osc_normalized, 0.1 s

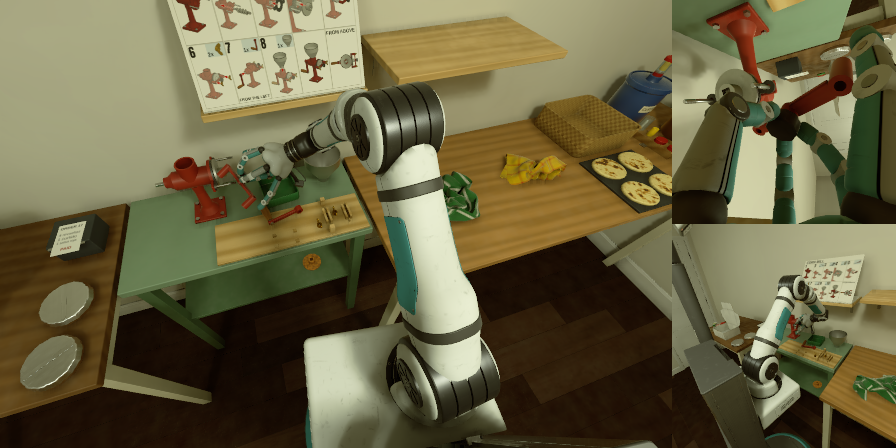R 639 335 212, 2 89 -46, -40 43 81, 25, tips 0 -20 146, 90 -29 145, 12 17 146, -11 16 146, -89 -29 145. Base. Head -9 54. Camera 16 176 789, 58 -10 -81, -16 -99 0

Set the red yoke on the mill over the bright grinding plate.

[0.070, -0.023, -0.029, 0.063, 0.066, -0.061, 0.87, 0.000, 0.000, 0.000, 0.000, 0.000, 0.000, 0.000, 0.000, 0.000, 0.000, 0.000, 0.000, 0.000, 0.000, 0.000, 0.000, 0.000, 0.000, 0.000, 0.000]
